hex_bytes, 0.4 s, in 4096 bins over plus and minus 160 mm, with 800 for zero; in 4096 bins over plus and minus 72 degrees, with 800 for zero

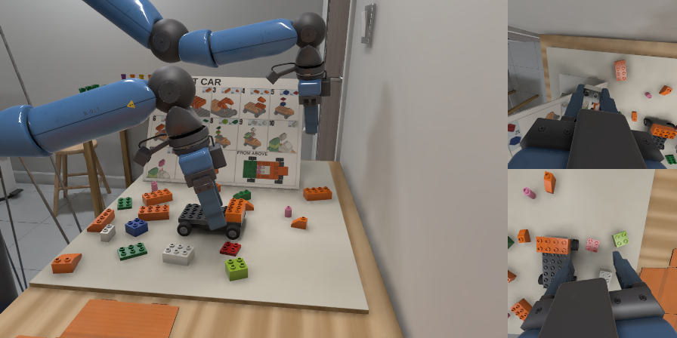R -65 304 579, 29 96 -1, 16 -5 -99, 74. L 147 217 876, 13 97 19, -19 21 -96, 32. Base. Camera 396, 1 36 93, 100 -1 0

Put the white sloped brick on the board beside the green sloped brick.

5784A273A86176041D3665C1B2A8C47BA87DA39FFF800800800
